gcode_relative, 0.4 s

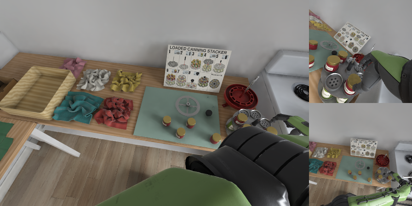R 106 -703 199, 24 6 -97, 95 -21 23, 59, tips 15 10 124, 24 84 125, 6 84 126, -10 41 66. Base. Head -25 57. Camera 113 -30 860, 49 -23 -84, -42 -91 0

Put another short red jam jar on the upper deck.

G91 G1 X0.2 Y-0.2 Z15.0
